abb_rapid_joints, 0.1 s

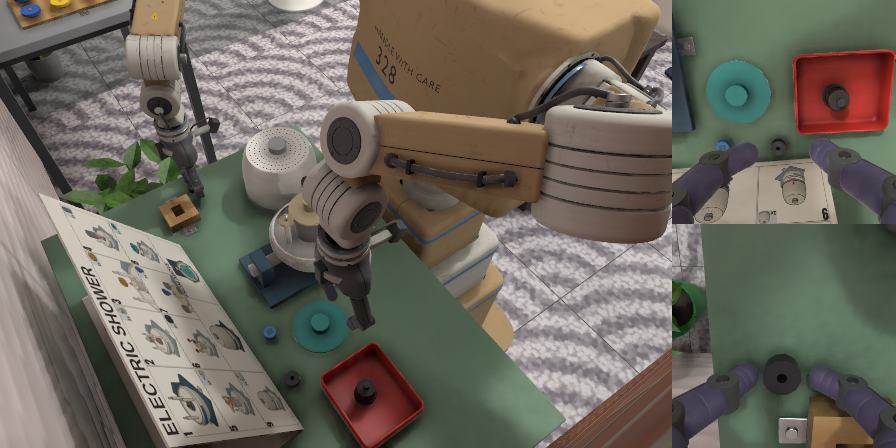R joints 101 29 -124 92 -59 6 63, 417 -272 16, 0 1 -100, 1 100 1, 32, tips 0 -25 146, 0 24 147. L joints 129 23 -120 112 -64 26 85, 370 201 186, 0 0 -100, 1 100 0, 33, tips 0 25 146, 0 -25 146. Torso joints 461. Base. Camera 565 477 831, -33 -49 -80, -83 56 0
T_ROB_R: MoveAbsJ [100.6,29.4,-124.4,92.4,-59.3,6.4,63.0], vmax, fine, tool0;
T_ROB_R: g_MoveTo 32.4;
T_ROB_R: Set_thumb [0.0,-25.0,145.9];
T_ROB_R: Set_index [0.0,24.0,146.5];
T_ROB_L: MoveAbsJ [129.1,23.2,-120.4,111.8,-64.1,26.0,85.0], vmax, fine, tool0;
T_ROB_L: g_MoveTo 32.9;
T_ROB_L: Set_thumb [0.0,24.9,146.2];
T_ROB_L: Set_index [0.0,-24.6,146.4];
Set_torso [461.4];
Set_base [0.0,0.0,0.0];

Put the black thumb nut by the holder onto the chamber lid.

T_ROB_R: MoveAbsJ [100.7,29.4,-124.5,92.5,-59.3,6.4,63.1], vmax, fine, tool0;
T_ROB_R: g_MoveTo 28.2;
T_ROB_R: Set_thumb [0.0,-20.0,145.9];
T_ROB_R: Set_index [0.0,19.1,146.6];
T_ROB_L: g_MoveTo 33.1;
T_ROB_L: Set_thumb [0.0,25.2,146.3];
T_ROB_L: Set_index [0.0,-24.1,146.5];
